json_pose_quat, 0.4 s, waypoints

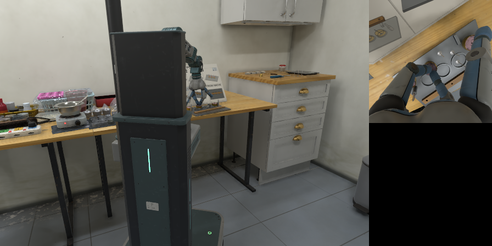R 597 -13 46, 10 -7 -99, -58 -82 0, 0, tips 0 -9 157, 121 0 141, 0 10 157, -121 0 141. Base. Camera -870 -289 391, 92 24 -31, 24 -97 -2
{"arm": {"position": [0.597, -0.013, 0.046], "rotation": [0.018, 0.952, -0.301, 0.056], "gripper": 0.000, "thumb": [0.000, -0.009, 0.157], "index": [0.121, 0.000, 0.141], "middle": [0.000, 0.010, 0.157], "ring": [-0.121, 0.000, 0.141]}, "base": [0.000, 0.000, 0.000]}

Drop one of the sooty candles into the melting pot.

{"arm": {"position": [0.598, -0.013, 0.074], "thumb": [0.000, -0.007, 0.157], "index": [0.120, 0.000, 0.142], "middle": [0.000, 0.008, 0.157]}}
